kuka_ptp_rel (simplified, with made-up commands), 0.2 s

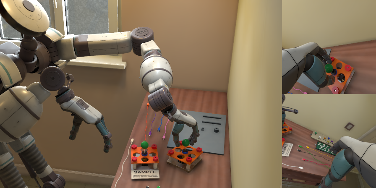R joints 82 65 -29 126 -113 99 -135, 618 -331 319, 0 0 -100, 100 0 0, 119, tips 21 -14 152, 30 130 154, 6 130 155. L joints 123 26 -108 90 63 -88 113, 838 97 112, 0 -1 -100, -69 -72 1, 43, tips 22 -26 153, 34 -89 154, 9 -90 154. Torso joints 465. Base. Camera 1216 -1279 1059, -35 82 -45, 92 40 1

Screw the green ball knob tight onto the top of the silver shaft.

R: PTP_REL {A1 0.09, A2 -0.04, A3 0.00, A4 0.03, A5 0.01, A6 0.09, A7 0.03}
L: PTP_REL {A1 -1.11, A2 -4.57, A3 0.79, A4 -7.32, A5 5.96, A6 -9.09, A7 12.62}
L: GRIP(43.3)
